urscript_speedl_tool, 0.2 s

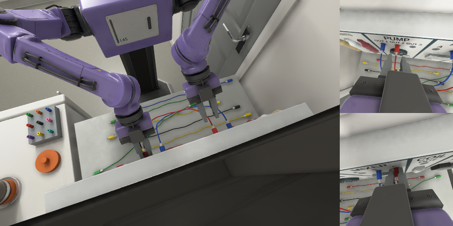R -72 520 74, 22 77 -59, -94 1 -34, 14. L 125 490 185, 35 75 -56, -93 20 -32, 25. Base. Camera 776, 0 93 37, 100 0 0

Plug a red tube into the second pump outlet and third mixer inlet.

speedl(in_tool([0.001, 0.001, -0.002, 0.00, 0.00, 0.00]), a=5) # right
rq_move(232) # right
speedl(in_tool([0.001, 0.001, -0.003, 0.00, 0.00, 0.00]), a=5) # left
rq_move(186) # left
set_base([0.002, 0.000, 0.00])
